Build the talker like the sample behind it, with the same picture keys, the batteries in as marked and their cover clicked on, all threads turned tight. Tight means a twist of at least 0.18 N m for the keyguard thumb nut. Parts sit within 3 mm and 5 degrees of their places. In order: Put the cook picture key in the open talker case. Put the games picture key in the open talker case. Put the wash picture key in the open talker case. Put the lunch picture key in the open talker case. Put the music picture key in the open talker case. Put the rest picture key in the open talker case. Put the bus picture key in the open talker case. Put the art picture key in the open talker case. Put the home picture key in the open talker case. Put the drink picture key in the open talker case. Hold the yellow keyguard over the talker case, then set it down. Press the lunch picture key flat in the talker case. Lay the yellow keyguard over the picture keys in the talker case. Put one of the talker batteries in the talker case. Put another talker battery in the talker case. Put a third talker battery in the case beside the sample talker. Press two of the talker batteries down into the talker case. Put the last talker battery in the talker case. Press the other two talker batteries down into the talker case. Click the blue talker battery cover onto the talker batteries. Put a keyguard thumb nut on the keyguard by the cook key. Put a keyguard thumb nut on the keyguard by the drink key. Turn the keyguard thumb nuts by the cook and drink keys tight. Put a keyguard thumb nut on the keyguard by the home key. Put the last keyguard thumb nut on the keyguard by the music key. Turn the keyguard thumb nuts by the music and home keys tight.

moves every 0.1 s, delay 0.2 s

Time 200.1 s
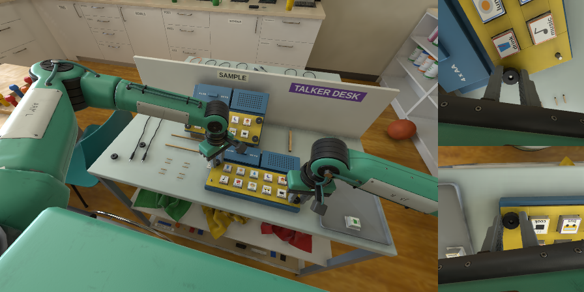C550 R557635306499600500405499533024e639588263 L494635341500600499412500452024e404557343

R501498502500558499500 L497498502501557500500
R501498502500558499500 L497498502501558500500
R501498502500557498500 L497498502501558499500e499497499
R501498501500554498500 L498498502501554499500
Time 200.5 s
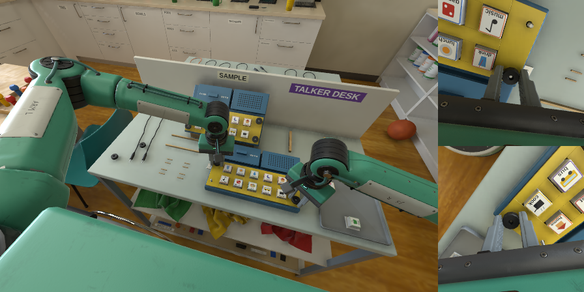C550 R557635306499600500461500592024e638594262 L494636341500600499406500533024e405556343

R501498501500535499500 L498498502501534499500
L498498502501513500500
hold
hold
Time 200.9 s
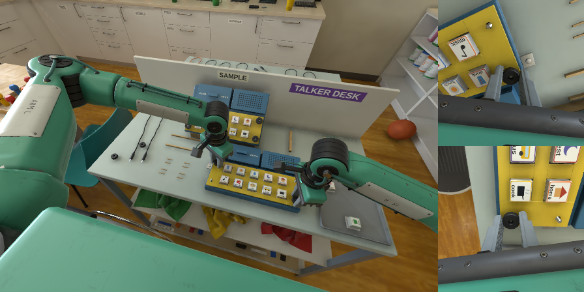C550 R557635306499600500511500599024e636597261 L494636341500600500434500575024e405555343

R501498501500501499510 L499498502500500500510
R501498501500501499508 L499498502500500500508
hold
hold
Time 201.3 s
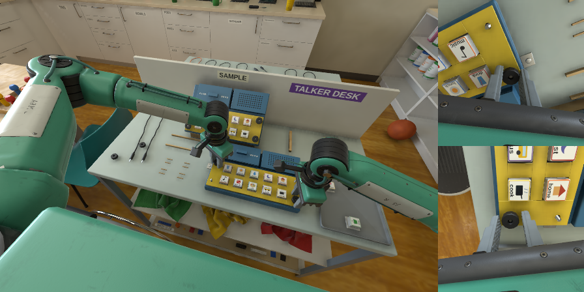C550 R557635306500600500512500599033e636597261 L494635342500600499434500575032e405555343

R500499498501496500500 L499499498501497500500
R500499499501477500500 L499499498501480500500
R500500499500457500500 L499499499500462500500e500502500
R499500499500448500500 L500499500500453500500
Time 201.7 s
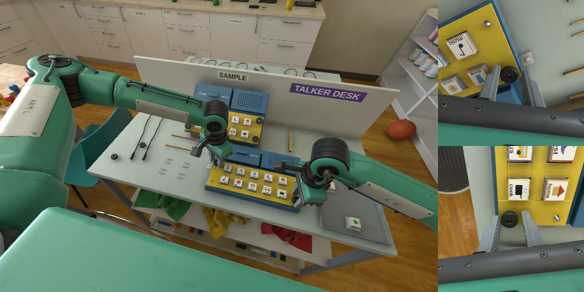C550 R557635306500600500498500600032e637596261 L494635342500600500426500567032e405556343

R499499499500446500500e504486505 L500499500500451500500e501501500
R500499499500445500500 L500499499500450500500
R500499500500445501500 L500499498500450500500
R500499499500445501500 L499500498500451500500e499504500
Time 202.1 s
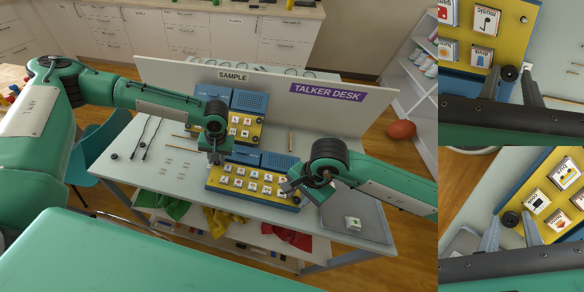C550 R557635306501600500428500569032e638591263 L494635342500600500400500503032e404556343

R500499499500445501500 L499500499500451500500
R500499499501445500500 L500499500500451500500
R499499499501445500500 L500499500500451500500e501502501
R499499499500445501500 L500499499500451500500
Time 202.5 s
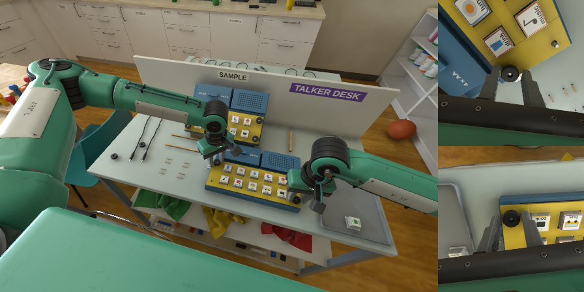C550 R557635306500600500400500496032e639587263 L494635342500600500423500436032e404558343

R500499499500446501500 L500499499500451500500
R500499499500446500500e502489503 L500499499500450500500e500504500
R500499499500445500500 L499499499500450500500
R499499500500445501500 L499499499500451500500
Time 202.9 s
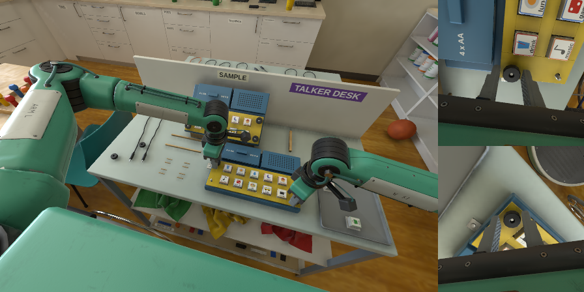C550 R557635306500600500433500425032e640583264 L494635342500600500485500401032e404559343

R499499499500445501500 L499500499500451500500e500503500
R500499499501445500500 L500499499500451500500
R500499499501445500500 L500499499500451500500
R500499499500446501500e500489503 L500499499500451500500
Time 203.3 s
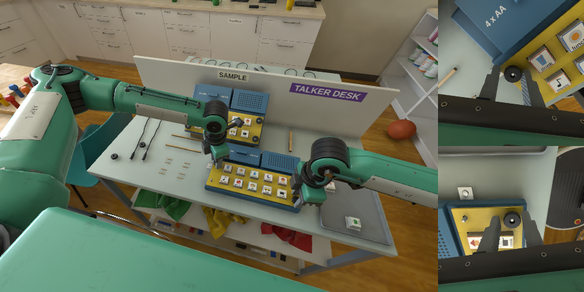C550 R557635306500600500508500400032e640580265 L494635342500600500555500416032e403560342

R500499499500446501500 L500500499500451500500e499504500
R500499499500445500500 L500499499500451500500
R499499499500445500500 L500499499500450500500e500503500
R499500499500445500500 L500499499500450500500
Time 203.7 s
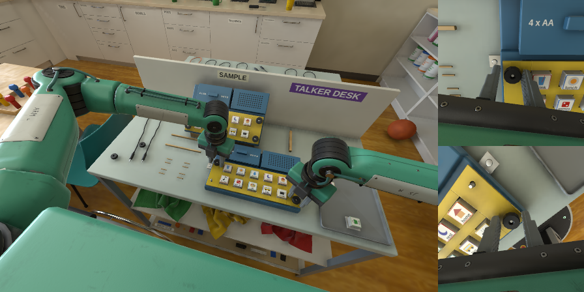C550 R557635306500600500577500437032e641575266 L494635342500600500596500473032e403562342

R500499500500445500500 L500499499500451500500
R500499499500445500500 L499499499500451500500e498506499
R500499499500449501500 L499499499500454500500
R499499499500468501500 L500499499500471500500
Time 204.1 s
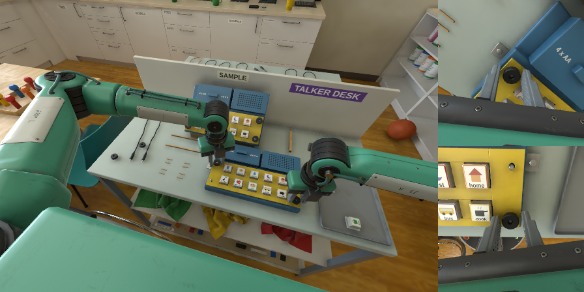C550 R557635306500600500599500512032e641573267 L494635341500600500590500544032e403565342

R500500499500488500500 L500500499500489500500
hold
hold
R499499499500500500477 L500499499500500499477
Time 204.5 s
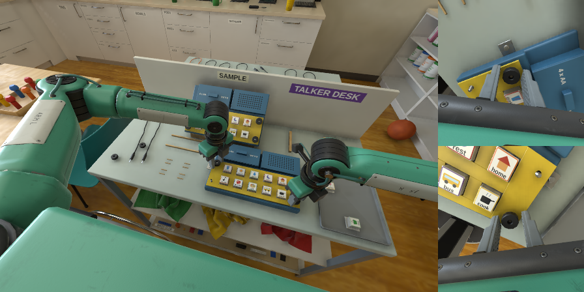C550 R557636306500600500592500540032e641572267 L494636342500600500575501566032e403566342

hold
hold
hold
R501499500500504500500 L499499499500504500500e502496501
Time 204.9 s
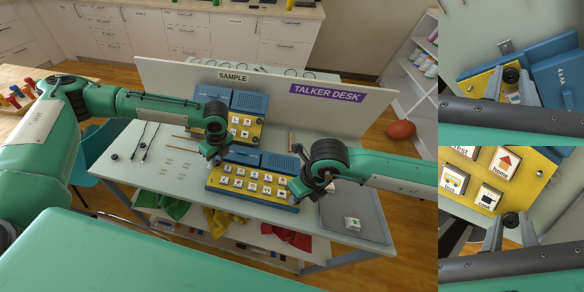C550 R557635306500600500591500540024e641572267 L494636342500600500575500566024e402566342

R501499500500524499500 L499499499500524500500e502495501
R501499500500545499500 L499499499500545500500
R501499500500555499500 L499499499501555500500
R501499500500557499500 L498499498501557500500e502494501
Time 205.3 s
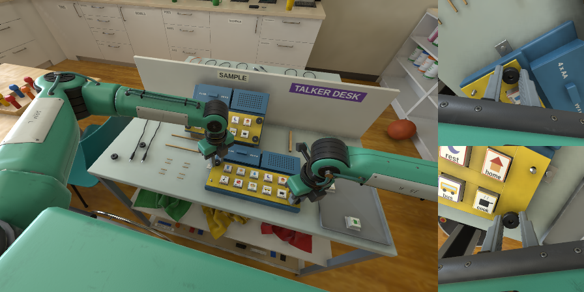C550 R557635306500600500600500509024e641573267 L494636342500600500592500538024e403565342

R501499500500558499500e500506499 L498499498500558500500
R501499500500558498500 L498499498500558500500
R501499500500558498500 L497499498500558500500
R500499500500558498500 L497499499500558500500e503493501
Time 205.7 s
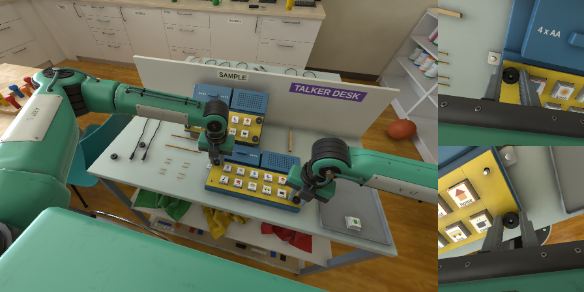C550 R557635306499600500574501433024e641576266 L494635342501600500591500458024e403562342

R500498500500558499500e498508499 L497499499500558501500
R500498500500558499500 L496499499500558501500
R500498501499558499500 L496499499501558501500
R500498501499558499500 L496499500501557501500
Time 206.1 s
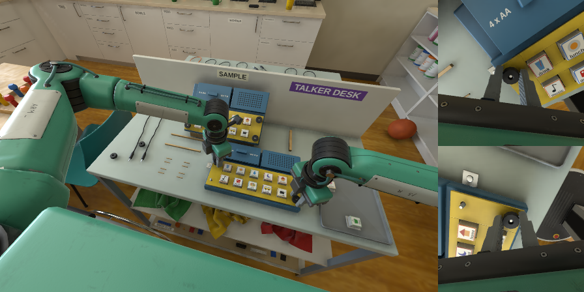C550 R557635306499600500499500400024e640580265 L495635341501600499529499404024e404559343

R500498501500558499500 L496499500501557501500
R500498501500558499500e498508499 L496499500501558500500e501495500
R500498501500558499500 L496499501501558500500e500494501
R500498501500558499500 L496499501501558500500e500496501
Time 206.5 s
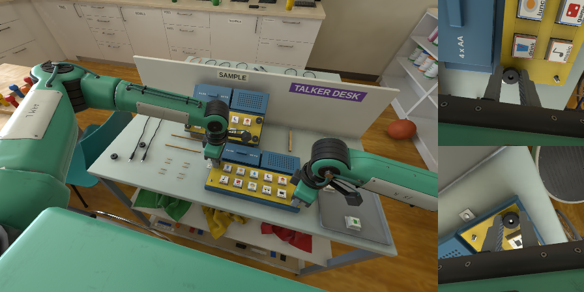C550 R557635306499600500425500434024e640584264 L495635341501600499448500414024e404558343

R500498501500558499500e498504500 L496499502501557500500e501496500
R500498501500558499500e500501501 L496499502501558500500e501495500
R500498501500558499500e497512499 L497499502502558500500e501496500
R500498501500558499500 L497499501502559500500
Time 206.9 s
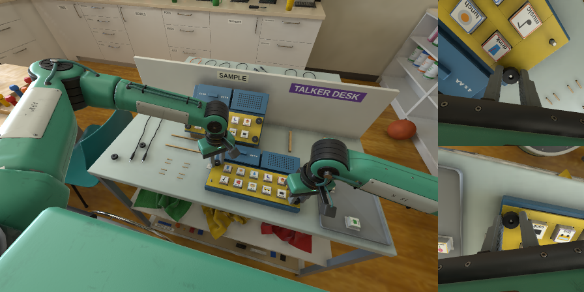C550 R557635306499600500401499511024e639586264 L494635341501600499402500480024e404557343

R500498501500559499500 L498499499501559500500
R500498500500560499500 L497499499500559501500e503496501
R499498499500558500500e496511498 L497499499500559501500
R498498500500554500500 L497499500501555500500e500496500
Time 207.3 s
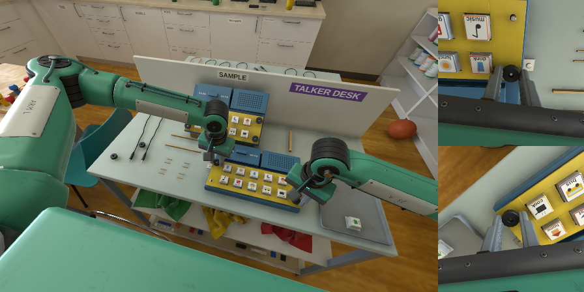C550 R557636306500600500442500581025e638592262 L494636341500600500419500559026e405556343

R498499500500535500500 L497499500500535500500
R499499501500514500500 L498499501500515500500
hold
hold
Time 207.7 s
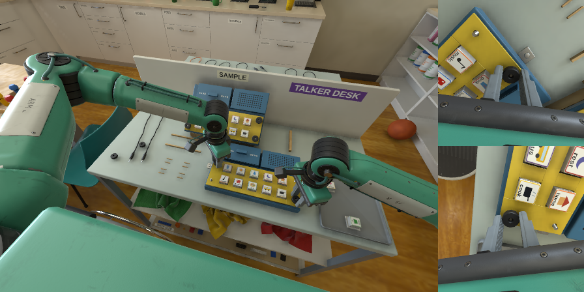C550 R557635306500600500489500599024e637595262 L494635341500600499458501591025e405554343

R499499501500512500500
R499499501500522500500
R498499501501518500500
hold
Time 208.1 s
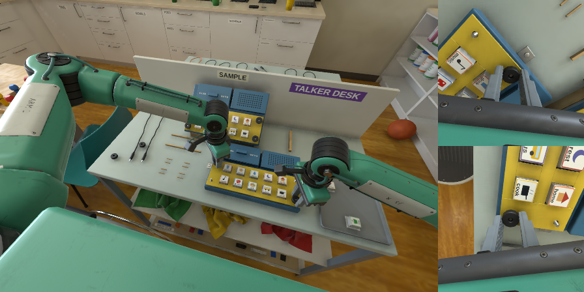C550 R557635306500600499504501600025e637596261 L494635341500600499459501591025e405554343

hold
hold
R499499501500501500510 L498499501501501500510
R499499501500501500508 L498499501501501500508
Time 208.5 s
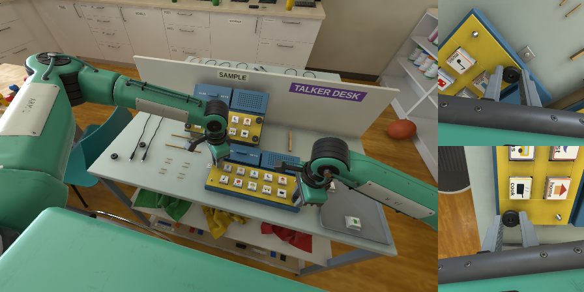C550 R557635306500600500510500600025e637596261 L494635342500600499459501591025e405554343

hold
R499499499
R501491498 L498492499
R504478498 L496481500500499500500
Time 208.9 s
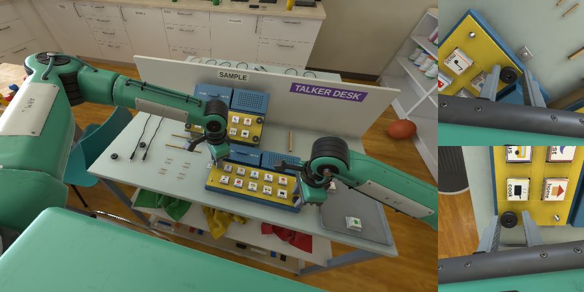C550 R557634306500600500511500599033e637596261 L494635342500600500460500592033e405554343

R515469496 L487478504500491500500
R532469493 L474485509500477500500
R545471490 L464494512500467500505e469497486
R549474489 L459499513500463500500e466499483
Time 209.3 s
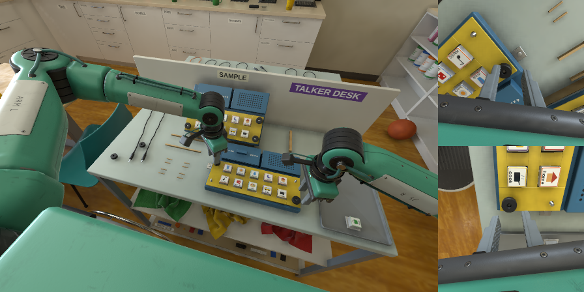C550 R564624305500600500511500599033e641590257 L488628344500600500446500584033e398551340

R550475489 L458501514500463500500e465501481
R550475489 L457503514500463500500e465504479
R550474490 L457501515500463501500e468503479
R550475489 L458501515500463501500e470503479
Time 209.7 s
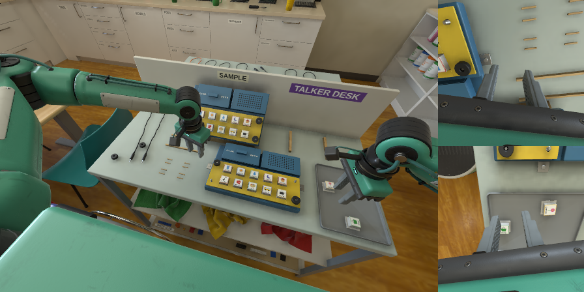C550 R586613300500600500511500599033e652579238 L471629350501600500410500544038e382551332

R550475489 L458501515500463500500e472503478
R550475489 L457502514500463500500e474503478
R547477490 L457502514500463500500
R542478491 L458502515500464501500
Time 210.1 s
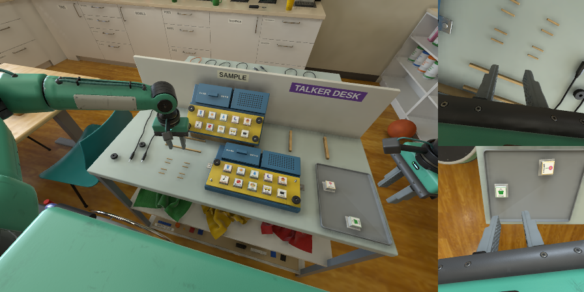C550 R607602296500600500510500599033e656569219 L453629357500600500401500490038e369552322

R532484493 L458503515500464501500
R521489496 L458502515500463500500
R511494497 L458503514500463500500
R504497498 L458506514500463500500
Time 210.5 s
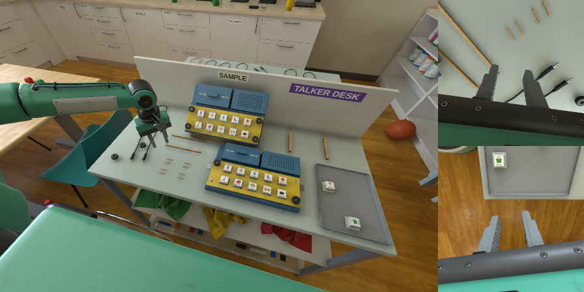C550 R622596293500600500511500599033e657564210 L435631364500600500420500440038e360555313

L462508513500466501500e491500487
R500499499501500500500 L468509511500471501500
L477507508501478500500
R500499499 L485506504501486500500
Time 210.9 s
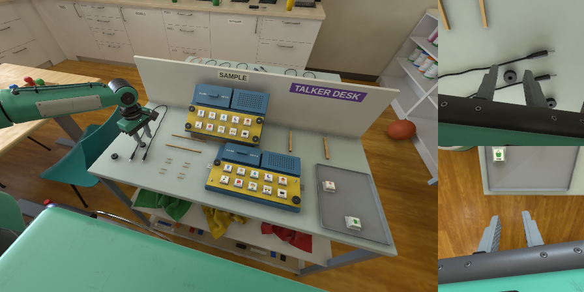C550 R623595292500600500510500599033e657564209 L419634370500600499459500409038e355555307

L491503502500492500500
hold
hold
hold
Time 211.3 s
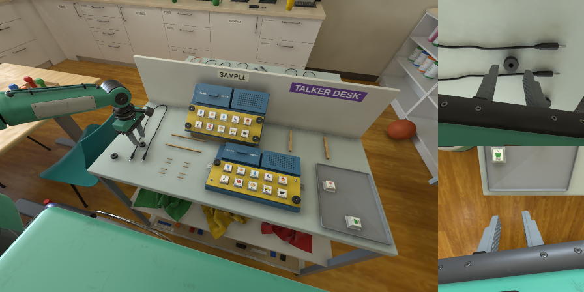C550 R623595292500600500510500599033e657564209 L415636371501600500473500404038e354556305

hold
hold
hold
L501499498
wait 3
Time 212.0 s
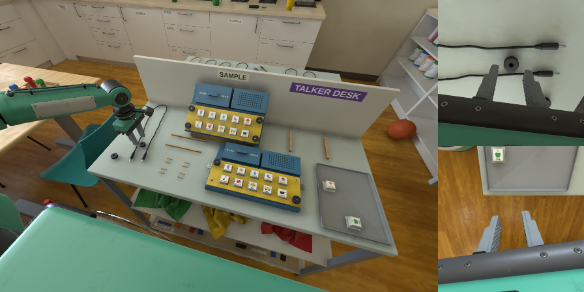C550 R623595292500600500510500599033e657564209 L415636371500600500472500404038e354556305

L502507499
L503515499
L502518499
L500515499
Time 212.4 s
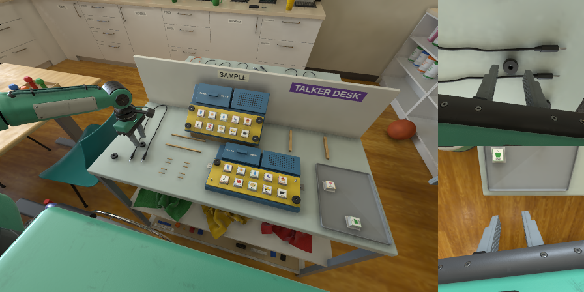C550 R623595293500600500510500599033e657564209 L416639371500600500472500404038e355557306

L500509499
L500502499501500500471
hold
hold
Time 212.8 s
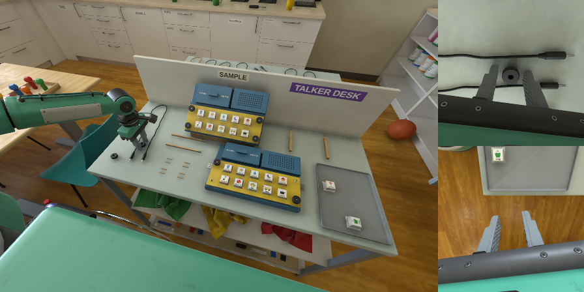C550 R623595292500600500510500599033e657564209 L416643371500600500472500404028e356558307

hold
L500497499
L501484499
L505471498500498500500
L517466494499491500500e503491504
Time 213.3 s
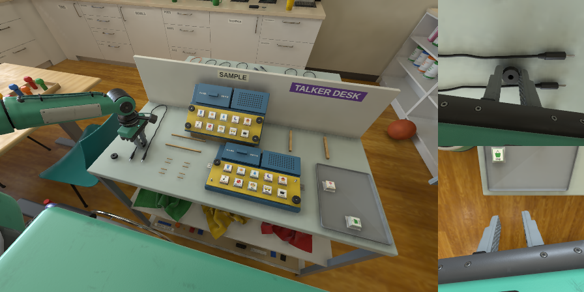C550 R623595292500600500510500599033e657564209 L416642371500600500472500404024e355557306

L532470489499482500500e509490512
L548482484500473501500e517492522
L560493479500467500500e525495530
L566498478500465500500e532496536
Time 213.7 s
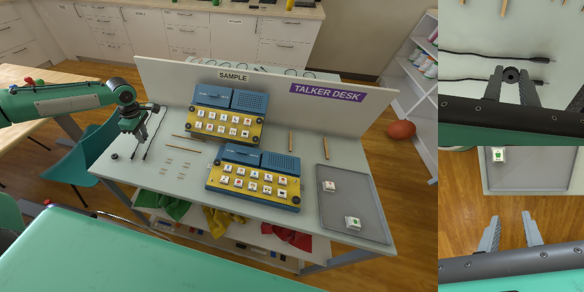C550 R623595293500600500510500599033e657564209 L426630368500600500491500400024e358554310

L566499478500464499500e535497536
L566500477500464499500e540499537
L565499477499464499500e544499536
L566498478499463499500e550499536
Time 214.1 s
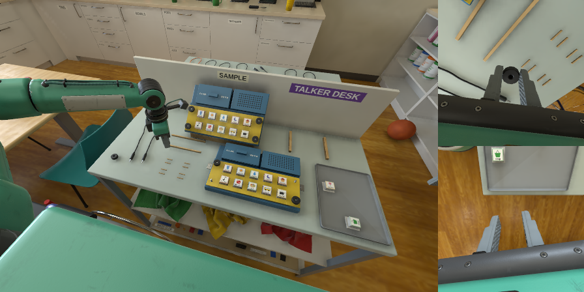C550 R623595292500600500510500599033e657564209 L453629359499600500541501409024e373552325

L565499478500463500500e554502534
L565499478500464500500e558501531
L565499478500464499500e561500527
L565498478500463499500
